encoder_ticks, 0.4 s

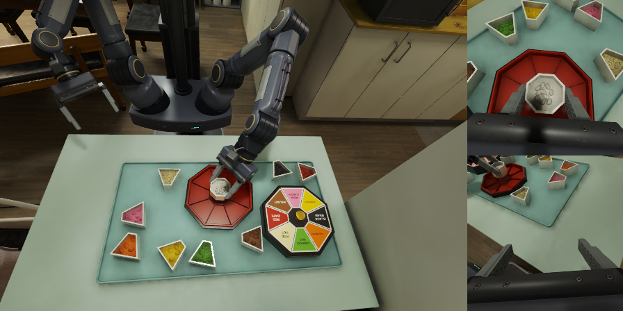R joints 9 -25 -8 130 25 46 111, 340 -231 912, 58 45 -68, 56 -82 -7, 110. L joints 18 25 26 93 -6 41 -47, 561 152 852, 38 -45 -81, -76 -65 0, 60. Torso joints 320. Base. Camera 841 103 1479, -53 13 -84, 7 99 10
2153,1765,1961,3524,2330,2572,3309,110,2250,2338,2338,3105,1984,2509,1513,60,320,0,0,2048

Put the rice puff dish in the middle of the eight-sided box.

2153,1765,1961,3524,2331,2572,3309,110,2252,2344,2337,3108,1983,2501,1510,50,320,0,0,2048
